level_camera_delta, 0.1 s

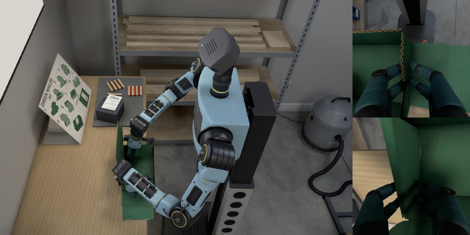R -138 1287 1048, -20 97 12, 4 13 -99, 14, tips 18 -19 129, 19 11 125, -19 10 127, -19 -19 129. L -81 1302 836, 28 94 19, 8 17 -98, 0, tips 19 2 130, 19 -12 131, -19 -9 130, -19 4 128. Base. Camera 1324, 4 70 71, 100 -6 0

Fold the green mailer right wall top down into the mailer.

R500505501504500500486t500525487i500470482m500474484r500543466 L502507499499500497500t500490495i500520490m500520491r500485493 B500500500
